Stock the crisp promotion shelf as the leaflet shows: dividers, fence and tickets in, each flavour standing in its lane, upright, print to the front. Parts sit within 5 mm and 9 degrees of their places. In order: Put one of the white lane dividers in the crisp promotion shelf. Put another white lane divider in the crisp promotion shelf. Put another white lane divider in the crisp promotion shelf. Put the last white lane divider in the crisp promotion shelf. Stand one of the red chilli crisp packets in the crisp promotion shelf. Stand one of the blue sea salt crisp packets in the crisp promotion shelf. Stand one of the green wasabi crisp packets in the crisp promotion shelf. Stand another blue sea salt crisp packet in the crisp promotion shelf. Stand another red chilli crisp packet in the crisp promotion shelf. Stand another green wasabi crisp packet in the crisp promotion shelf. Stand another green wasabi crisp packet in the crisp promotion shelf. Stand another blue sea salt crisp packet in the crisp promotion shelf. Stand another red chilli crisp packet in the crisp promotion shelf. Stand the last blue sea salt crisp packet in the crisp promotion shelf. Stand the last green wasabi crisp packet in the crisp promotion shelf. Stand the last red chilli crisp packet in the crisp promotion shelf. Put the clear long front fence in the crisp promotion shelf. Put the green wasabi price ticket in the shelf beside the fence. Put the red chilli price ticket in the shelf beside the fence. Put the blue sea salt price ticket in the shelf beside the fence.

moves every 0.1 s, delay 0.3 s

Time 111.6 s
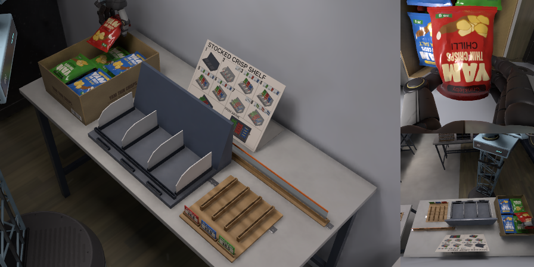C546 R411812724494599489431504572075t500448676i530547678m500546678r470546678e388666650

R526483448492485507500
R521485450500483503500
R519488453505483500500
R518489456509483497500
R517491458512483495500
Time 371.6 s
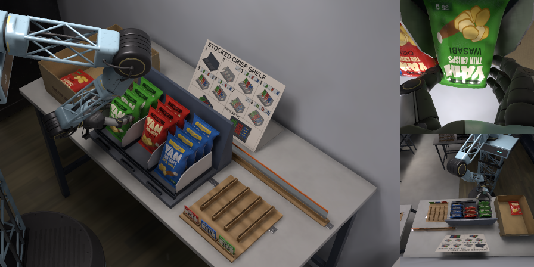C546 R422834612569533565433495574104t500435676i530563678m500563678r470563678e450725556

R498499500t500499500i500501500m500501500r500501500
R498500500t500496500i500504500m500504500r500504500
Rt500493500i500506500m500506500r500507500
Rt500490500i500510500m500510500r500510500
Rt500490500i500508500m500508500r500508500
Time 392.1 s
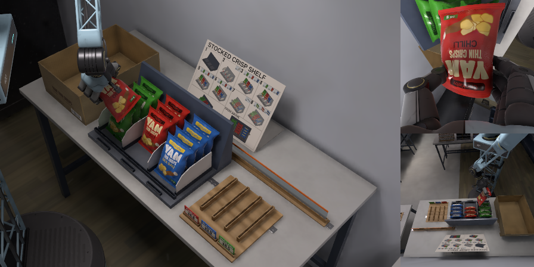C546 R414799608497582558428538442075t500450676i530549678m500548678r470548678e405646630

R525504478515530504500
R524504479516530504500
R522505480516530503500
R519508482516530503500
R517511483517530505500
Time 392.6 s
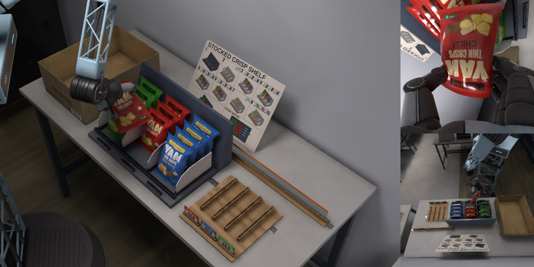C546 R430800595526566570407538498075t500450676i530549678m500548678r470548678e431658606

R516514484516529507500
R514517485514527510500
R511519488512523511500
R509520492509518510500
R508524496506512508500
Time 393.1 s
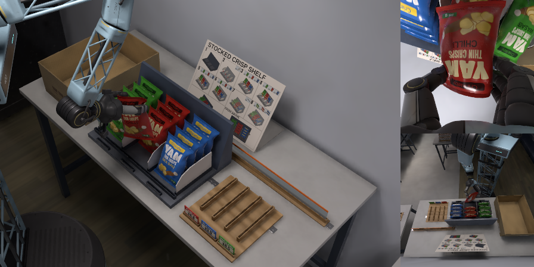C546 R442805585560549563421521558075t500450676i530549678m500548678r470548678e447673579

R509532502503507505500
R508535505501503503500
R506528506500501501500
R503518503
R501509501
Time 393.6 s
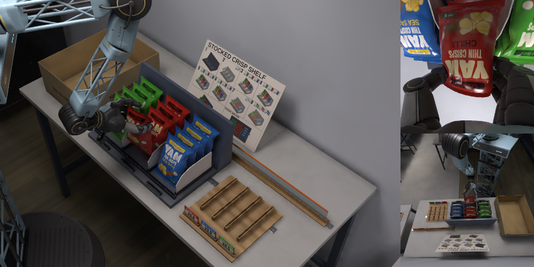C546 R448818581569550551441498581075t500450676i530549678m500548678r470548678e451683566

R501503501
hold
hold
hold
hold
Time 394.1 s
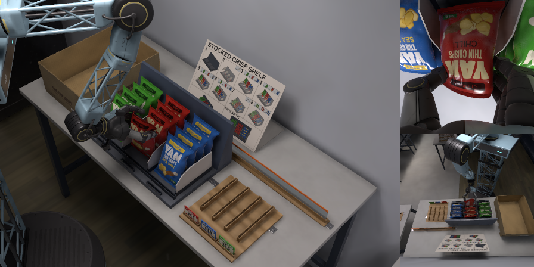C546 R450827583570551551442498582075t500450676i530549678m500548678r470548678e452691567

hold
hold
hold
hold
hold
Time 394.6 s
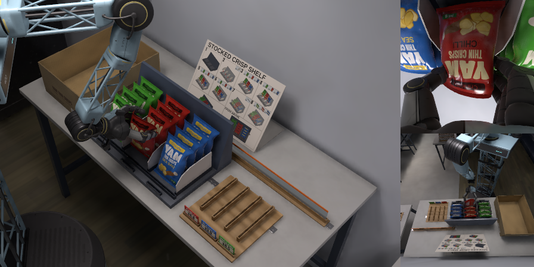C546 R450827583570551551442498581075t500450676i530549678m500548678r470548678e452691567

R500502501498501502500
R501504502496502505500
R502505504494503506500e498482507
R502506504493503507500
R502506503493503508500
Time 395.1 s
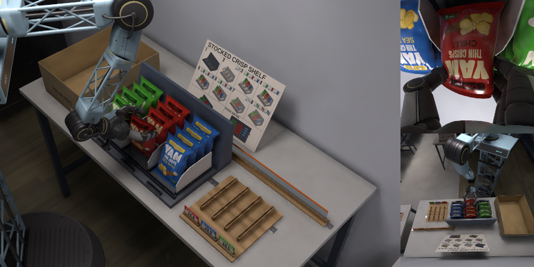C546 R450828583569551550442498582075t500450676i530549678m500548678r470548678e452690567

R502506504493503507500
R502507504494503506500
R502508503496502504500
R501506500
R500504499499500501500t500501500r500501500
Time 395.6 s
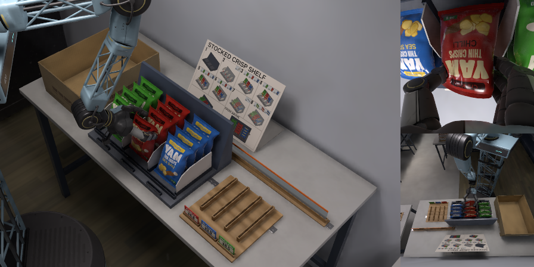C546 R451832585564566539447501585075t500450676i530549678m500548678r470548678e450681573

Rt500497500i500502500m500503500r500503500
Rt500492500i500507500m500508500r500508500
Rt500489500i500510500m500511500r500510500
Rt500490500i500508500r500508500
Rt500492500i500506500
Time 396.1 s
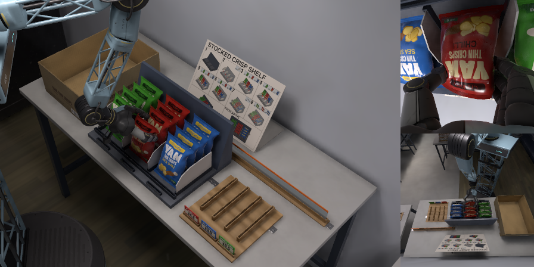C546 R451834585562570536449502586075t500450676i530549678m500548678r470549678e449680575

Rt500497500i500502500
hold
R500499500m500501500r500502500
R499497500t500497500i500503500m500503500r500504500
R499495500t500499500i500501500m500502500r500502500
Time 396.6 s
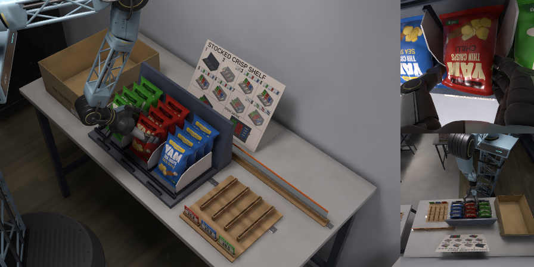C546 R451834585562570536449502586098t500438676i530560679m500559678r470559678e449680575

R500495499t500496500i500504500m500504500r500504500
R501497498t500499500i500501500m500501500r500501500
R500496498t500495500i500504500m500504500r500504500
R499494499t500499500i500501500m500501500r500501500
R499495500t500496500i500504500m500504500r500504500
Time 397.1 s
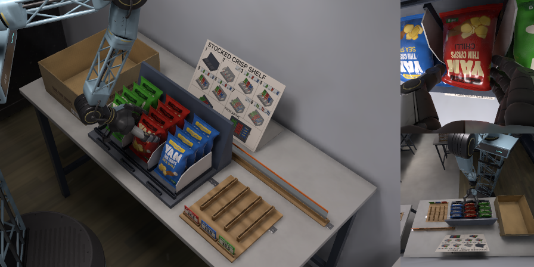C546 R451833585562570536449502586102t500436676i530562679m500562678r470562678e449678576

R499497501t500499500i500501500m500501500r500501500
R499499501t500495500i500504500m500504500r500504500
R499499500t500493500i500506500m500507500r500507500
Rt500490500i500510500m500510500r500510500
Rt500491500i500508499m500509500r500508499
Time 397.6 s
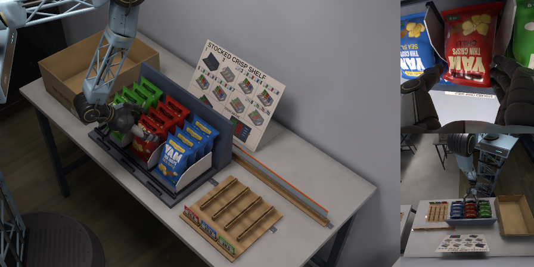C546 R451831585562570536449502586108t500433676i530565679m500565678r470565679e449676575

Ri500505499
hold
Rr500501500
hold
hold
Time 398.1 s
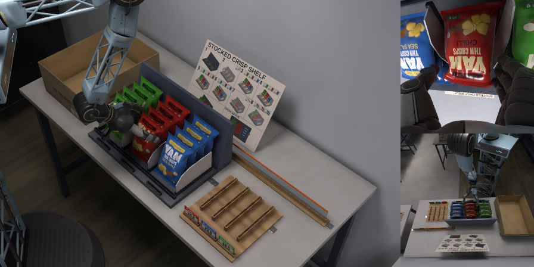C546 R451830585562570536449502586130t500423676i530575678m500576678r470575678e448676576

hold
hold
hold
hold
hold
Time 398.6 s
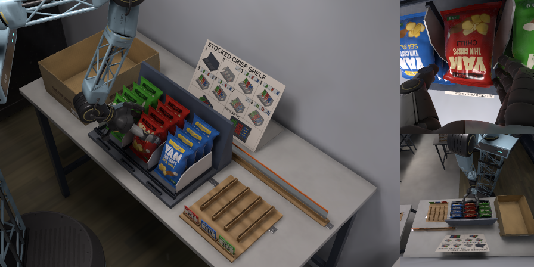C546 R451830585562570536449502586132t500421676i530576678m500576678r470576678e448676576

hold
R500501500
Re502502499
Re502501499
Re502501500
Re502502500
R499500500e502501500
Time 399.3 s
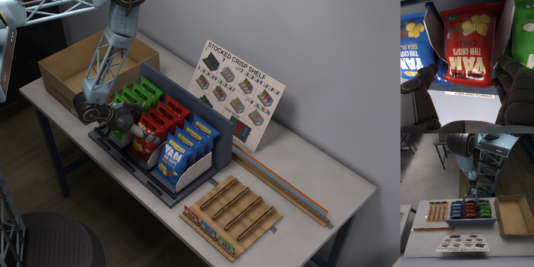C546 R451830585562570536449502586132t500421676i530576678m500576678r470576678e449676575

Re502501499
Re501501500
Re501500500
hold
Re500500501
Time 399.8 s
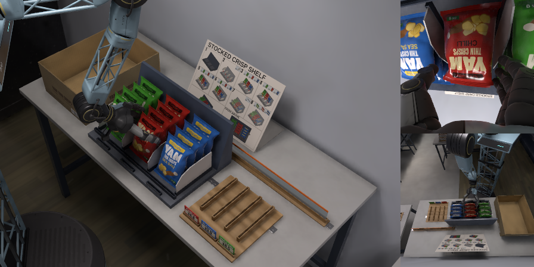C546 R450831585562569536449502586132t500421676i530576678m500576678r470576678e450677575

R500499500e500499501
R500497500e499497499
hold
R500500499
hold
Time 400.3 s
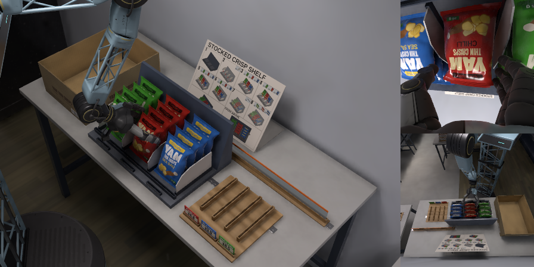C546 R450831585562570536449502586132t500421676i530576678m500576678r470576678e450677575

hold
hold
hold
hold
hold
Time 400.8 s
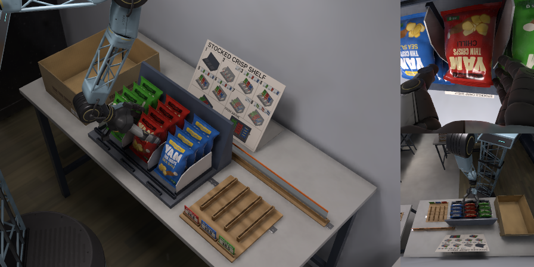C546 R450830585562570536449502586132t500421676i530576678m500576678r470576678e450677575

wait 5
R495493498
R490485495t500503500i500498500m500499500r500498500
R485475491t500506500i500494500m500495500r500495500
R482468489t500509500i500491500m500492500r500491500
R484464491t500510500i500490500m500490500r500489500
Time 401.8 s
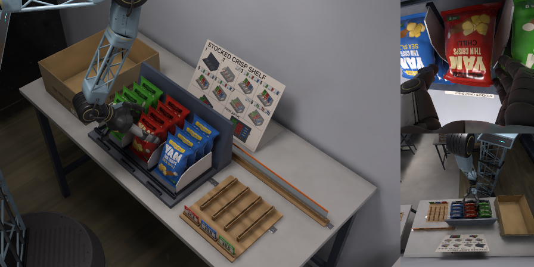C546 R450829585562570536449502586132t500421676i530576678m500576678r470576678e450676575

R487465494t500508500i500489500m500489500r500489500e499472497
R482469494t500506500i500489500m500489500r500489500e499480496
R475474492t500506500i500489500m500489500r500489500e500489497
R475482493t500507500i500489500m500489500r500489500e501498497
R481489495t500508500i500488500m500488500r500489500
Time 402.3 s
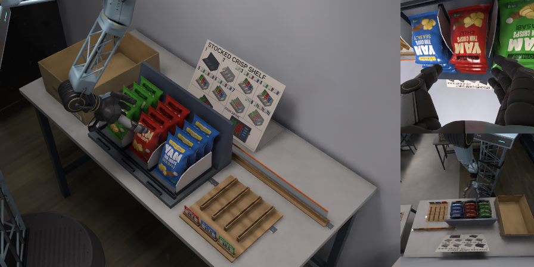C546 R441813580562570535449502586111t500431676i530564678m500566678r470565678e450663574

R490495497t500509500i500488500m500488500r500488500
Rt500509500i500488500m500488500r500488500
Rt500510500i500488500m500489500r500488500
Rt500510500i500488500m500489500r500488500
Rt500510500i500488500m500488500r500488500
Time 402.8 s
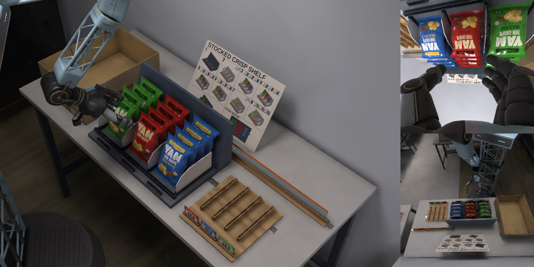C546 R431804577562570535449502586085t500440676i530547678m500548678r470548678e450661573

Rt500511500i500489500m500488500r500488500
Rt500512500i500489500m500488500r500489500
Rt500512500i500495500m500495500r500495500
Rt500512500i500495500m500495500r500495500
Rt500512500m500496500 B504500495
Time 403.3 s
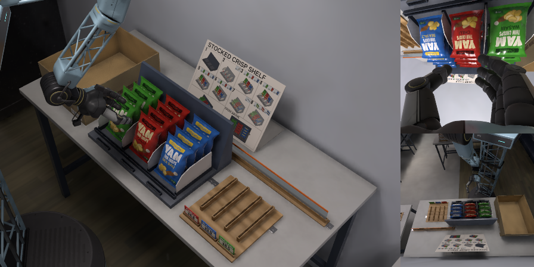C546 R431804577562570536449502586054t500454676i530529678m500531678r470530678e450661573

Rt500512500 B515500481
Rt500503499i500498500m500497500r500498500 B529499461
R503502499t500501500i500499500m500499500r500499500 B539498444
R503501497t500503500i500500501 B544497439
Rt500504500i500499500m500499500r500499500 B542497443
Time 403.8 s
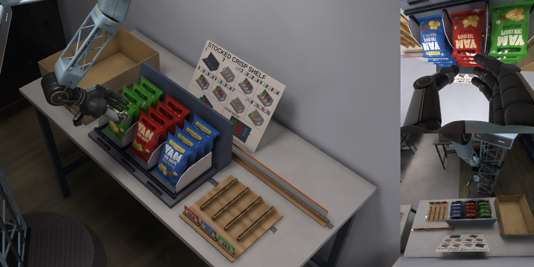C546 R433803576563569535450503586028t500471676i530522678m500522678r470522678e453661572

Rt500507498i500498499m500498499r500498499 B533498453
Rt500501500i500500499m500501500r500501500 B521498470
R498499501t500501500i500501500m500501500r500501500
R498499502t500499501
hold
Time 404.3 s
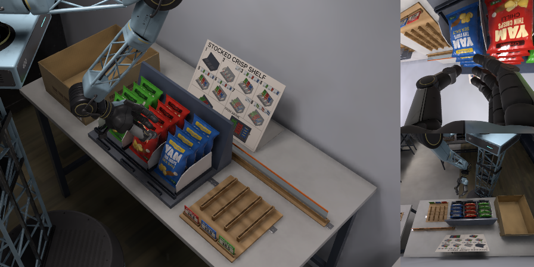C546 R459804553568570522467502594021t500476676i530520678m500520678r470520678e477661546

hold
hold
hold
hold
B500500500
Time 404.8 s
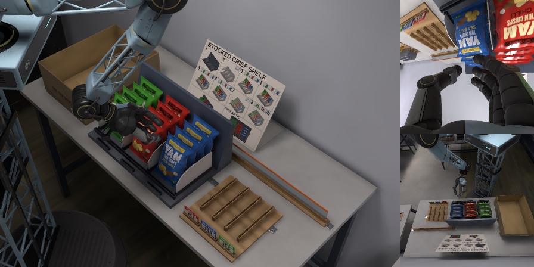C546 R461804551569570521469502595022t500476676i530521678m500521678r470521678e479661543

Re500499501
R500499500e499498500
Re498497500
Re497498500
Re497498500
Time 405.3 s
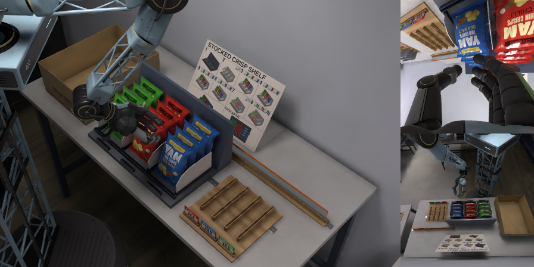C546 R462804551569570521469502595022t500476676i530521678m500521678r470521678e479661543

R501500499e497498500
Re498499500
R500501500e499500500
R500500500
hold
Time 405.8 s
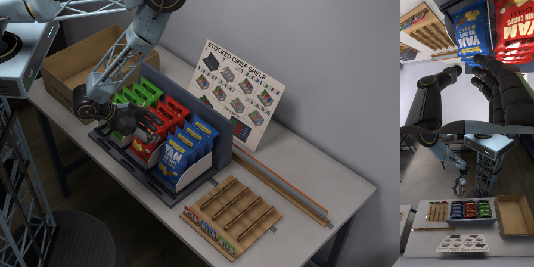C546 R462804551569570521469502595022t500476676i530521678m500521678r470521678e478660543

hold
hold
R509501500501502502500
R521501500502505504500
R535503500502509507500
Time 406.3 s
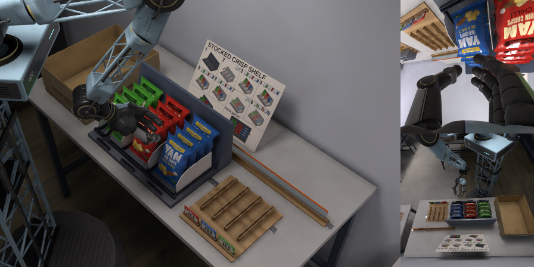C546 R461804551569570521469502595022t500476676i530521678m500521678r470521678e477660543

R546505500503512509500
R556508500504514511500e488459492
R560510500505515513500e488467489
R562513499505516513500e492478492
R561515499505516513500
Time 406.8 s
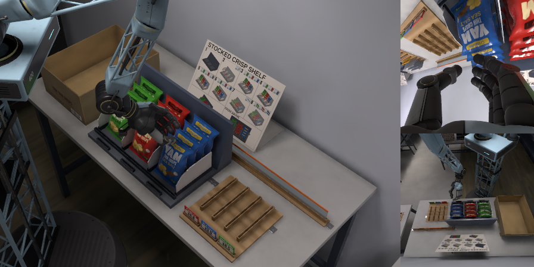C546 R479806551564576514484495599022t500476676i530521678m500521678r470521678e474647543

R561516500505516513500
R561517499505516513500
R560518499505515513500
R558519498505515512500
R557519498504515512500
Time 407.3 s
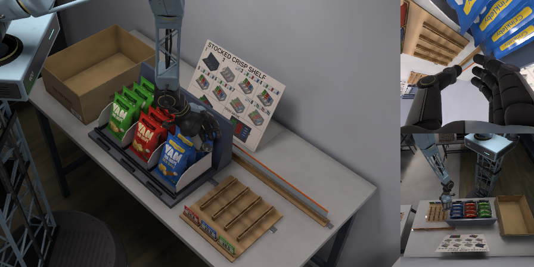C546 R513814550547588505517485597022t500476676i530521678m500521678r470521678e471639539

R554520498504514511500
R550519499504513510500
R545519498504512509500
R542518498503511508500e508545513
R537518497502510507500e506546511
